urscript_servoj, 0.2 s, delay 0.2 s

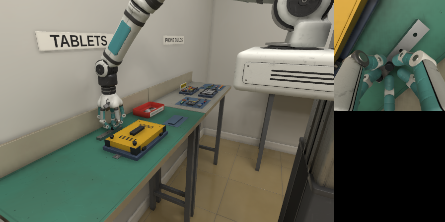R joints -4 68 73 0 39 21, 686 40 35, 0 0 -100, 95 -31 0, 28, tips 0 -21 147, 21 -7 146, 13 18 146, -13 18 147, -21 -7 146. Torso joints 866. Base. Camera 105 640 401, 43 -83 -35, -89 -46 1
servoj([-0.0618, 1.1868, 1.2788, 0.0011, 0.6760, 0.3747])
rq_move(210)
set_thumb([0.000, -0.021, 0.147])
set_index([0.021, -0.007, 0.146])
set_middle([0.013, 0.018, 0.146])
set_ring([-0.013, 0.018, 0.147])
set_little([-0.021, -0.007, 0.146])
set_torso([0.866])
set_base([0.000, 0.000, 0.0000])

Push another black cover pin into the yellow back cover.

servoj([-0.0627, 1.2034, 1.2709, 0.0005, 0.6638, 0.3762])
rq_move(233)
set_thumb([0.000, -0.013, 0.147])
set_index([0.014, -0.005, 0.146])
set_middle([0.009, 0.013, 0.146])
set_ring([-0.008, 0.011, 0.147])
set_little([-0.013, -0.004, 0.147])
